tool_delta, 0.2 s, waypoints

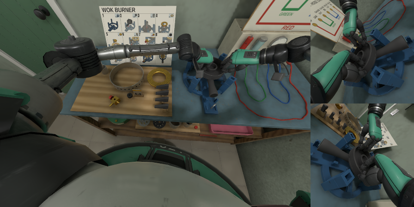R 348 400 396, -9 95 29, -91 -19 37, 0, tips 15 39 124, 24 53 126, 6 53 125, -10 43 56, -22 42 51. L 221 400 405, 11 96 27, -95 18 -27, 0, tips 15 -40 124, 24 -54 125, 6 -54 126, -10 -43 55, -22 -42 51. Base. Head 14 57. Camera 512, -2 89 46, 100 2 0

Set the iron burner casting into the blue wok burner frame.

R502501505499500498501t506540476i493475486m499480488r500500500l500500500 L503502505500499498500t506460476i495520490m497524483r500501500l500500500 B500500500
